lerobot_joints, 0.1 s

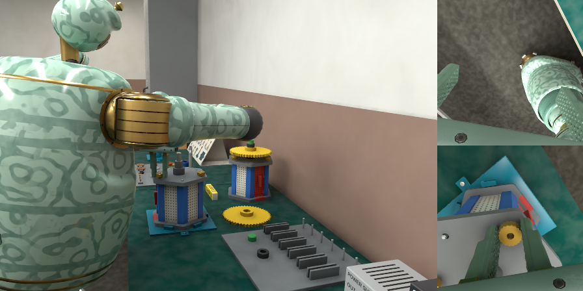R joints 94 16 -85 116 124 -117 -65, 374 -7 181, 1 1 -100, -40 92 1, 24. L joints 149 80 -117 118 156 -134 88, 382 399 322, 0 1 -100, 0 -100 -1, 110. Torso joints 268. Base. Camera -399 -734 487, 82 54 -20, 55 -83 1
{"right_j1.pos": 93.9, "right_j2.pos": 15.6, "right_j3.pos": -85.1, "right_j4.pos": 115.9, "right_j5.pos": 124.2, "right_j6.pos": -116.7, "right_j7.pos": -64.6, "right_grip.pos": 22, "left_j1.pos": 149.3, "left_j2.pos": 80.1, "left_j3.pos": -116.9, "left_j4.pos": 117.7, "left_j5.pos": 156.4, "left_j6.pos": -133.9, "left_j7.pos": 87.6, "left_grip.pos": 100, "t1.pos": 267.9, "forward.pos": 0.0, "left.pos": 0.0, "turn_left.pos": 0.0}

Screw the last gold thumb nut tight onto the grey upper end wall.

{"right_j1.pos": 98.2, "right_j2.pos": 15.5, "right_j3.pos": -89.3, "right_j4.pos": 115.5, "right_j5.pos": 123.2, "right_j6.pos": -110.0, "right_j7.pos": -38.9, "right_grip.pos": 0, "left_j1.pos": 149.2, "left_j2.pos": 80.1, "left_j3.pos": -116.9, "left_j4.pos": 117.6, "left_j5.pos": 156.3, "left_j6.pos": -133.8, "left_j7.pos": 87.4, "left_grip.pos": 100, "t1.pos": 268.2, "forward.pos": 0.1, "left.pos": -0.2, "turn_left.pos": 0.0}
